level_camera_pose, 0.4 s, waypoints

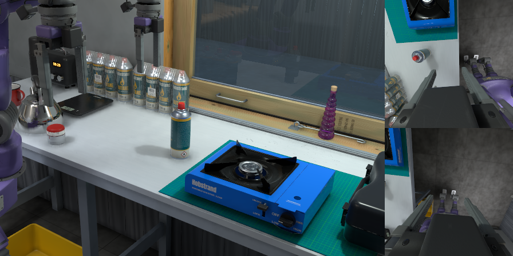R -239 303 845, 2 100 0, -52 1 -86, 80. L -110 350 1236, 0 100 0, -51 0 -86, 66. Camera 1503, 1 40 92, 100 -4 0
R440576461502600500448501414080 L472588559500600500449500414066

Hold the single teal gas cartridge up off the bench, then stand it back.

R449594495529596504474512404080 L479591568500600500474500403044
